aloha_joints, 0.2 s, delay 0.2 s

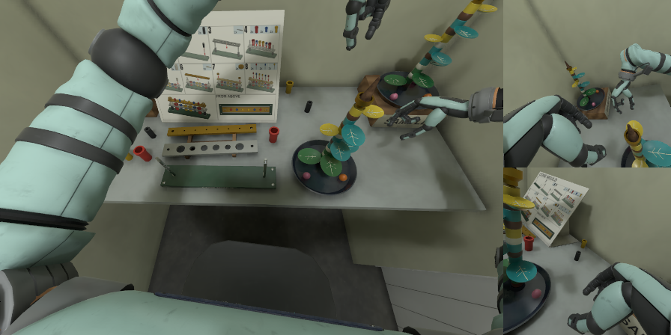R joints 33 54 12 102 120 -110 40, 503 -321 123, -18 38 -91, 90 43 0, 20, tips 12 16 105, 13 62 105, 6 37 62. L joints 103 22 -36 81 111 -104 68, 498 -123 326, -22 -22 -95, -68 73 -1, 18, tips 13 -18 104, 13 -61 105, 5 -37 62. Torso joints 172. Base. Camera 180 7 467, 46 8 -89, 12 -99 -3
[1.794, 0.392, -0.629, 1.413, 1.935, -1.807, 1.186, 0.22, 0.013, -0.018, 0.104, 0.013, -0.061, 0.105, 0.005, -0.037, 0.062, 0.573, 0.937, 0.215, 1.782, 2.090, -1.914, 0.707, 0.25, 0.012, 0.016, 0.105, 0.013, 0.062, 0.105, 0.006, 0.037, 0.062, 0.172, 0.000, 0.000, 0.000]

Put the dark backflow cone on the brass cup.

[1.804, 0.463, -0.574, 1.269, 2.018, -1.862, 1.026, 0.22, 0.013, -0.018, 0.104, 0.013, -0.061, 0.105, 0.005, -0.037, 0.062, 0.571, 0.938, 0.217, 1.782, 2.091, -1.914, 0.706, 0.25, 0.012, 0.016, 0.105, 0.013, 0.062, 0.105, 0.006, 0.037, 0.063, 0.171, 0.000, 0.000, 0.000]
